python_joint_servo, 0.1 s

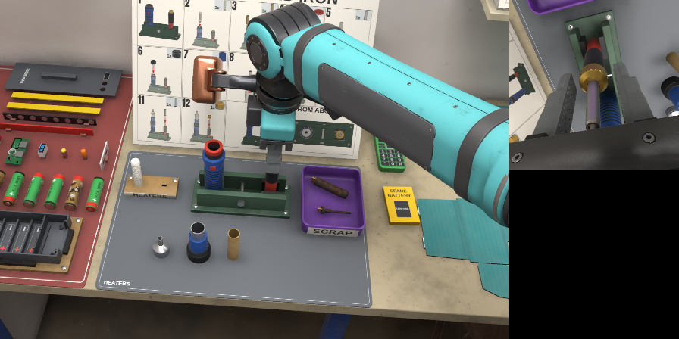R joints 3 8 96 0 76 -53, 733 -42 124, 0 -1 -100, -76 65 0, 37. Camera 291 373 814, 49 -42 -77, -60 -80 5
arm.servo_j([0.061, 0.139, 1.678, -0.007, 1.322, -0.924])
arm.gripper.move(0.037)

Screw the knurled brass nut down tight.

arm.servo_j([0.065, 0.137, 1.679, 0.003, 1.319, -1.498])
